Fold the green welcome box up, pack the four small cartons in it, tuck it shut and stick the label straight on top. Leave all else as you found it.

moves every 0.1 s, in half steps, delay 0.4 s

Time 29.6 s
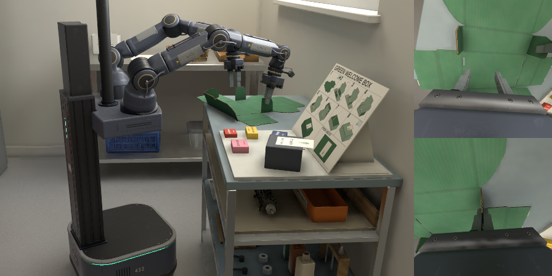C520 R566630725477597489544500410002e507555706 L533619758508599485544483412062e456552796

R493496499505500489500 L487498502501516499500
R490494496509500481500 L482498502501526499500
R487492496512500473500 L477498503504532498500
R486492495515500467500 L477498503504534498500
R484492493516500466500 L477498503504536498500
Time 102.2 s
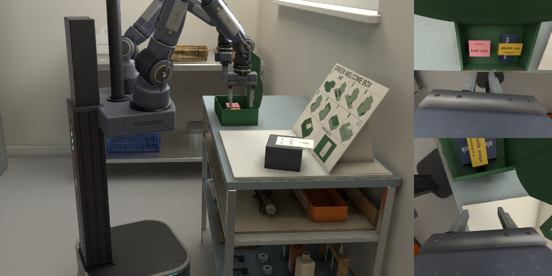C520 R532614651500600500600500500067e482497636 L520603709500600500500500400026e461512757

B499470492
B499481495
hold
hold
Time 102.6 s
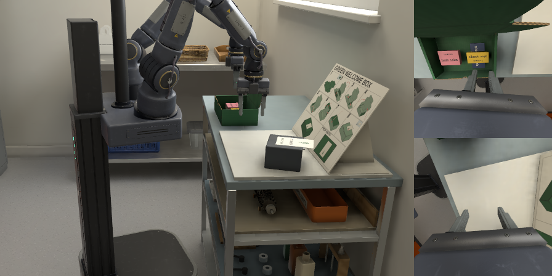C520 R539614624500600500600500495067e489497611 L529603683500600500496500400026e473512732

hold
hold
hold
hold
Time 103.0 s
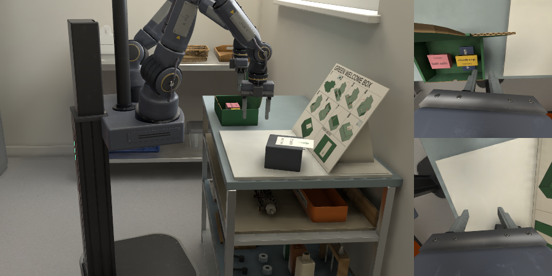C520 R541614617500600500600500494067e491497601 L531603675500600500495500400026e477512722

hold
hold
R504478531503498500473 L489476529499518499514
R510456565507498501500 L482454560499536499500
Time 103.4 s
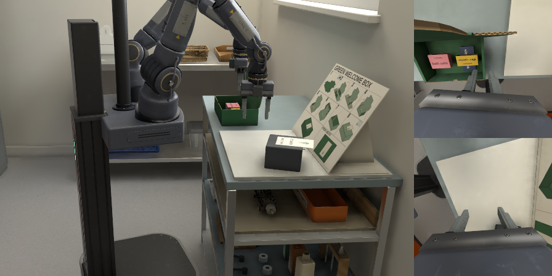C520 R541614617500600500600500494067e491497601 L531603675500600500495500400026e477512722

R512440589510496501500 L477436583497546497500
R514432596513494501500 L474430591496550496500
R518426600517494500500 L478428598496550496500
R520424601516496498500 L484430601496550496500
R520428601513498498500 L496436603496550493500
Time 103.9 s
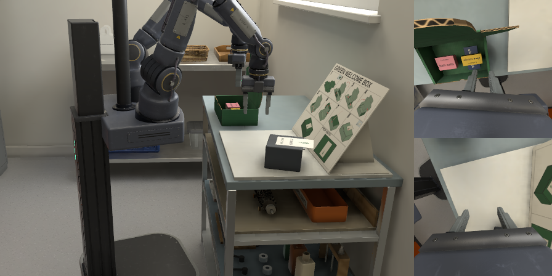C520 R542610624500600503600500495059e490496602 L530598682501600500482500402032e472510728

R521434600508498497500 L504442606494548492500
R521452591503494497500 L514452604494546492500
R519472584500488500500 L525462607494548492500
R511502555501488501500 L542482604494552492500e521538545
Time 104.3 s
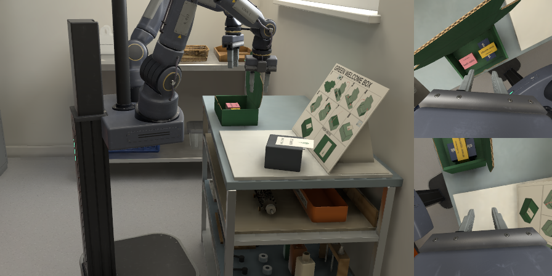C520 R546594645500599513600500499040e488496604 L526583703503600495447498415040e456505740

R503524525503490503500 L555502593494556494500
R499520507 L561532569497560497500
R499506499501498501500 L562558539499558499500
L544568514500544500500
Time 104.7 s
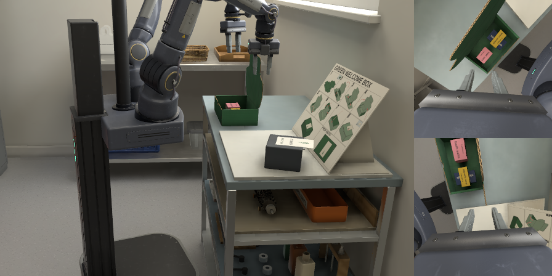C520 R551583665500599516600500504040e492497613 L529572726507599489421498439040e448507749

L521562498501528499500
L507536493
hold
L497500497500500500500
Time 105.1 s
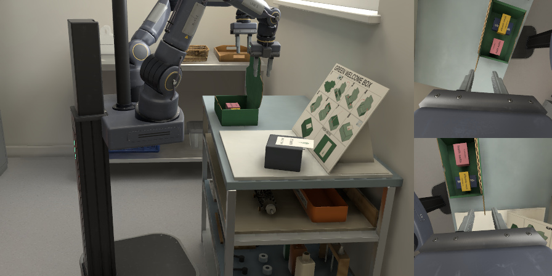C520 R552587669497599517600501509040e495498615 L542578742503598482402499478040e462520757

hold
hold
hold
hold
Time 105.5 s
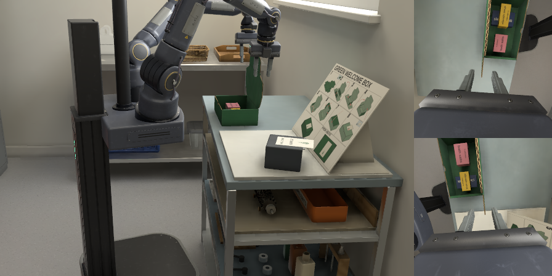C520 R552587669497598517600501509040e495498615 L545587742501598482400499491040e466525758

L500498497
R499500499 L500498494
hold
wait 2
R497520497501500499496 L497520500500500500496
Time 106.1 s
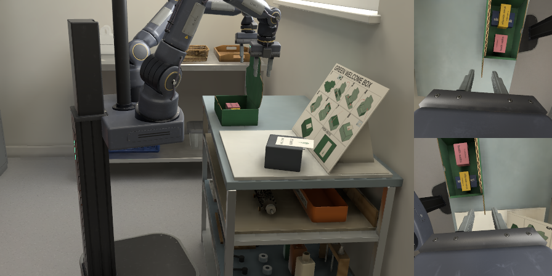C520 R552587669497598517600501509040e495498615 L545587742501598482400499491040e466525758

R499540499 L497540500
R500546500500498500500 L497546500
R499538499e512508520 L497538500
R499522499e506504514 L497522500
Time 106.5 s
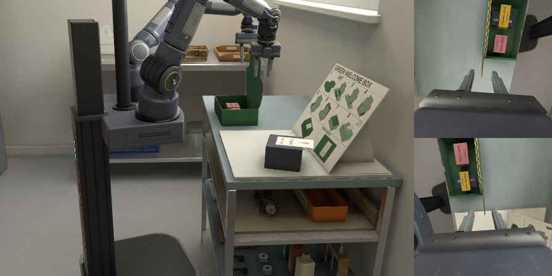C520 R552587669497598517600501509040e496498615 L545587742501598482400499491040e466525757

hold
hold
hold
hold
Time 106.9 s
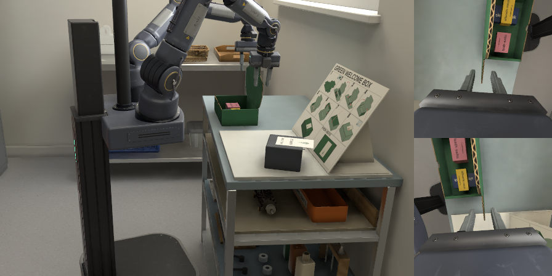C520 R552597669497598517600501510036e498500618 L545597742500598482400499491036e467527759

hold
R497498497500500500464 L499498499501500499464
hold
hold
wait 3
